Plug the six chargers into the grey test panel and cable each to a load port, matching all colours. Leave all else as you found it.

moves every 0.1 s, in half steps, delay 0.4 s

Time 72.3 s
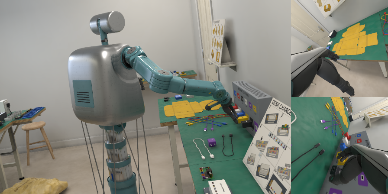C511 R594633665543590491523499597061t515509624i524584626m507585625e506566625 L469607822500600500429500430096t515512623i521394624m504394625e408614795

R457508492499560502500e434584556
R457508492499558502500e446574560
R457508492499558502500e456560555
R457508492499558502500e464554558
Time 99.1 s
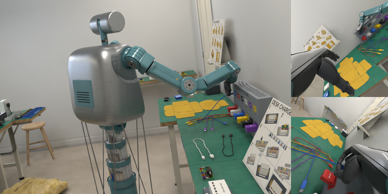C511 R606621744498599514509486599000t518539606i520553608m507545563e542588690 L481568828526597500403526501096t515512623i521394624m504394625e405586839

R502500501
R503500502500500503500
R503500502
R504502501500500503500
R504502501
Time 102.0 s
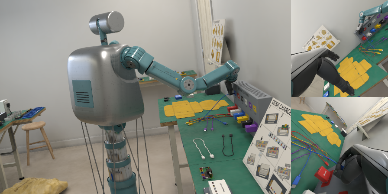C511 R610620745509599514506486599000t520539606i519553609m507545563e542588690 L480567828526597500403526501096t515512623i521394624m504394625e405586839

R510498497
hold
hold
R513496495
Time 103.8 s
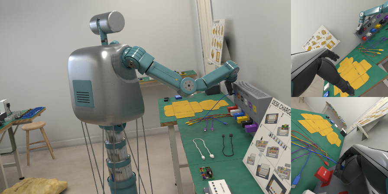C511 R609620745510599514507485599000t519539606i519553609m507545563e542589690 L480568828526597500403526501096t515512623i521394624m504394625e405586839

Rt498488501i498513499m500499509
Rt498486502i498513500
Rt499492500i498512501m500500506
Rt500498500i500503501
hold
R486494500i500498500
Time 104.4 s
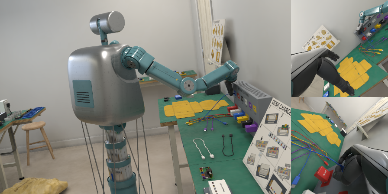C511 R610620744511598514507485599006t518531606i518562607m507543570e542589690 L481568828526597500403526501096t515512623i521394624m504394625e405586839

R463482501
R439476496497508498500i500499500e460544474
R423480487491520491500e439558462
R426496477483536486500e429558458
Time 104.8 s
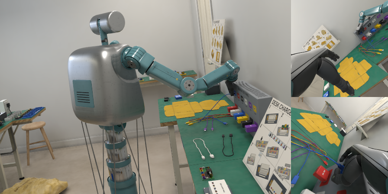C511 R610620744511598514507485599014t517527607i517568608m507544574e542588690 L481568828526597500403526501096t515512623i521394624m504394625e405586839

R443516470478546482500e429550465
R461530468478550479500
R467536470478552479500
R470536469476554478500
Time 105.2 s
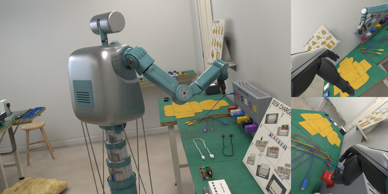C511 R598616742516598508517489598013t517527607i517567608m507544574e534597684 L481568828526597500403526501096t515512623i521394624m504394625e405586839

R471536468476554478500
R474538467476552478500
R476540468475550480500
R481546475477548481500
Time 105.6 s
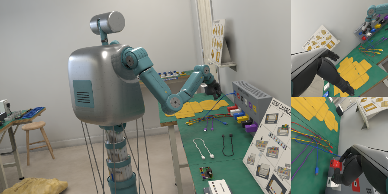C511 R589622735529594483551500586013t517527607i517567608m507544574e519606679 L481568828526597500403526501096t515512623i521394624m504394625e405586839

R487554484478546482500
R498560496483536486500
R511564512488522489500
R520564524495510494500e518494523
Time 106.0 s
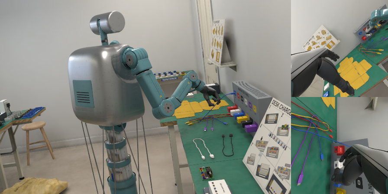C511 R584630727531585457579502561013t517527607i517567608m507544574e507612682 L481568828526597500403526501096t515512623i521394624m504394625e405586839

R522562528e529492518
R523556526500500500500e524492522
R520550527e518494527
R515536520
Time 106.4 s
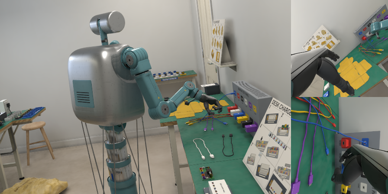C511 R584643727527577441591500541013t517527607i517567608m507544574e502614690 L481568828526597500403526501096t515512623i521394624m504394625e405586839

hold
hold
R500500500
hold
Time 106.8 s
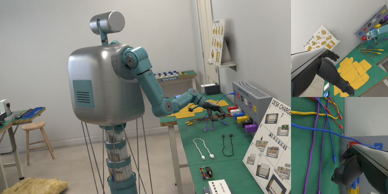C511 R589654733526576441591500541013t517527607i517567608m507544574e507613694 L481568828526597500403526501096t515512623i521394624m504394625e405586839

R500500500
R506504502
R518510505497500500500
R529514508496502499500
R530512509
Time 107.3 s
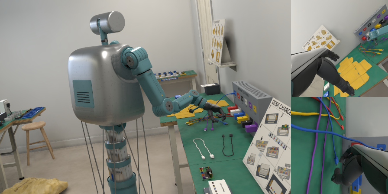C511 R589655733527576441591500541013t517527607i517567608m507544574e508612696 L481568828526597500403526501096t515512623i521394624m504394625e405586839

R521510508
R509510501503500500500
R498508499504502501500
R492504497506504502500
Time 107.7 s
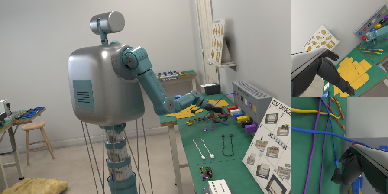C511 R592657734526575440591501540013t517527607i517567608m507544574e510611698 L481568828526597500403526501096t515512623i521394624m504394625e405586839

R490500498508506503500
R488500496508506503500
R490500498508506503500
R490500498508506503500e500502490
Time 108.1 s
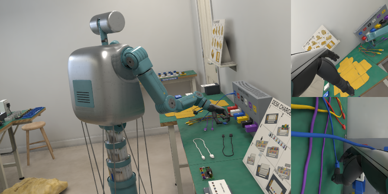C511 R595659735526576440592500540013t517527607i517567608m507544574e512610700 L481568828526597500403526501096t515512623i521394624m504394625e405586839

R489500495508506503500e503500485
R489500495508506503500e503500485
R490500498508506503500e500502490
R490500498508506503500
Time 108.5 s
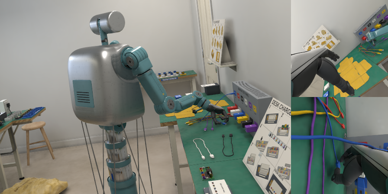C511 R593659734522580444593500536013t517527607i517567608m507544574e510611699 L481568828526597500403526501096t515512623i521394624m504394625e405586839

R491500496506506502500
R489500495506506502500
R492506497506504502500
R500512500503502502500
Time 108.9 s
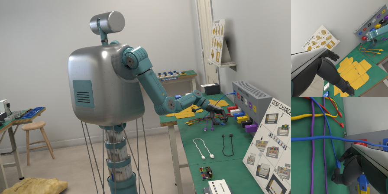C511 R590659734518583448595500532013t517527607i517567608m507544574e511611697 L481568828526597500403526501096t515512623i521394624m504394625e405586839

R503514502
R503508502
R502506501
hold
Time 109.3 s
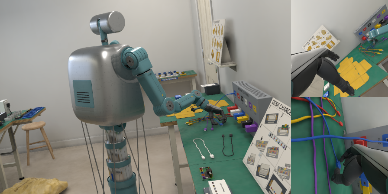C511 R588660733515586451596500528013t517527607i517567608m507544574e509612696 L481568828526597500403526501096t515512623i521394624m504394625e405586839

hold
Ri500502501
hold
hold
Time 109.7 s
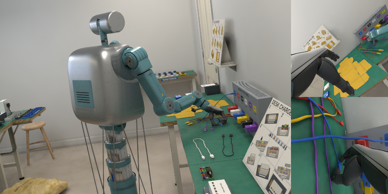C511 R589661733514586451596500527013t517527606i517566607m507544574e510612696 L480568828526597500403526501096t515512623i521394624m504394625e405586839

R500506503500516500500t501504500i500497501
R502506504500528500500t501505500i500496501e515490535
R502506504499522502500i500496501
R499506502i500496500
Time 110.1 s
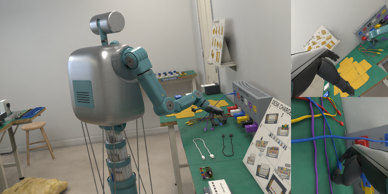C511 R589661733514586451596500527013t517527606i518566607m507544574e510612696 L481568828526597500403526501096t515512623i521394624m504394625e405586839

Rt500502500i500496500
R496506499500500500500t500502500i500495500
Rt500500499i500498499
Rt501505497i501494497m500500498
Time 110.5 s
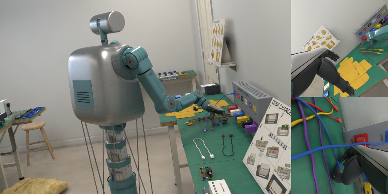C511 R589661734508586450599500515007t517531606i518562607m507544574e512611701 L481568828526597500403526501096t515512623i521394624m504394625e405586839

Rt502511494i502489494m500500497
R497502500t502512494m500500497
R498488499t502513494i502487494m500500497e510498490
R500474500t502513494m500500497e512498486
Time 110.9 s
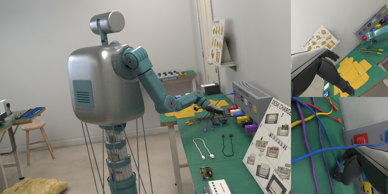C511 R589661734508586450599499514005t517532606i518561608m507544574e512611701 L481568828526597500403526501096t515512623i521394624m504394625e405586839

R501466498t501510495i502491496m500500497
R499468502t501506497i501495498m500500497
R500480500m500500497
Rm500500497
